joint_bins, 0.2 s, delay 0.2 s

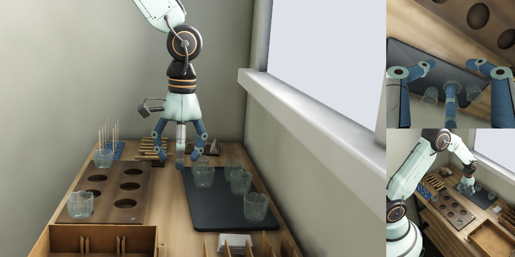R joints 0 36 99 0 39 -90, 502 1 93, -1 0 -100, 0 100 0, 61, tips 0 -38 146, 33 19 146, -33 19 146. Torso joints 282. Base. Camera 475 -847 390, 6 96 -26, 100 -6 4

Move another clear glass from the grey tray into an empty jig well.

124 137 110 127 136 133 108 128 128 128 128 128 128 128 128 128 128 128 128 128
